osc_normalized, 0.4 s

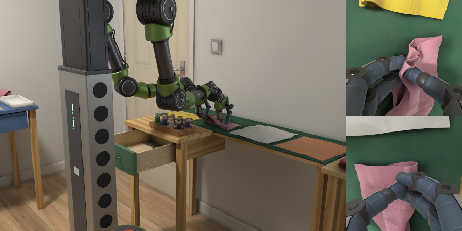R 647 -82 820, 32 0 -95, -95 3 -32, 0, tips 0 -4 140, 12 -1 143, -12 -5 144. L 666 95 816, 32 0 -95, 95 2 32, 0, tips 0 8 141, 12 -6 143, -12 0 146. Base. Camera -813 -1392 1337, 62 75 -24, 77 -64 0

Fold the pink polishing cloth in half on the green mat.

[0.001, 0.004, 0.007, 0.000, 0.000, 0.000, 1.00, 0.000, -0.146, 0.073, 0.000, 0.163, 0.063, 0.000, 0.192, 0.076, -0.029, -0.004, -0.016, 0.003, -0.038, 0.000, 1.00, 0.000, 0.000, 0.000, 0.000, 0.000, 0.000, 0.000, 0.000, 0.000, 0.000, 0.000, 0.000]
